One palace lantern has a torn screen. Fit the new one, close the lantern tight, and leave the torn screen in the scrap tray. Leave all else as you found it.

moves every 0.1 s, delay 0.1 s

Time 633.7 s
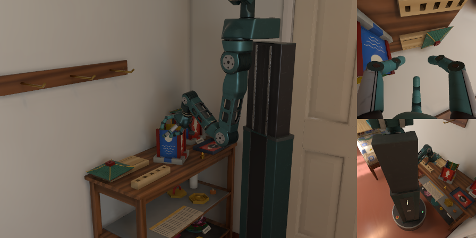C515 R479640706427564523432437462058t500463653i533519653m468519653e549626649

R470516477486527515500
R467514480484526515500
R463514484482526514500
R459513488481526513500
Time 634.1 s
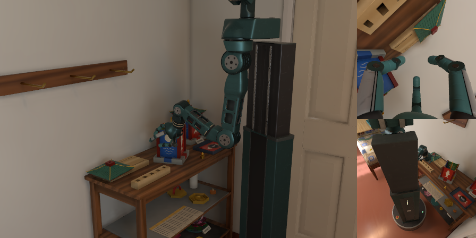C515 R465646697426554540442419504058t500463653i533519653m468519653e551626645

R457512491480525512500
R454510495478524512500
R451510498476522512500
R449510500475521513500
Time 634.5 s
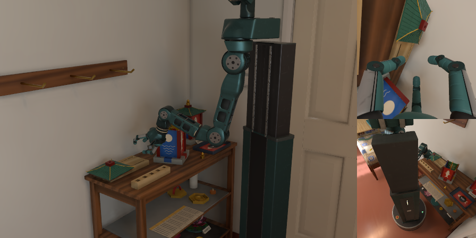C515 R446651694433555550466418546058t500463653i533519653m468519653e539624649

R448509501476521514500
R448509502476521514500
R448509502476520514500
R449509502477520514500
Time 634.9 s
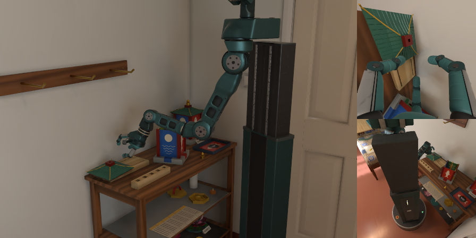C515 R424656695437560550501436577058t500463653i533519653m468519653e524619655

R453510502479518514500
R469513502485512510500
R486515502493506505500
R497510502498502502500
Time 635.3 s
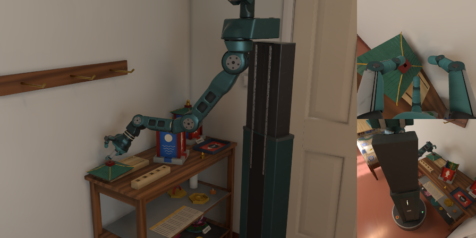C515 R408662695438562548528460587058t500463653i533519653m468519653e510611659

hold
hold
hold
R498504502t500502500i499499500m501500500
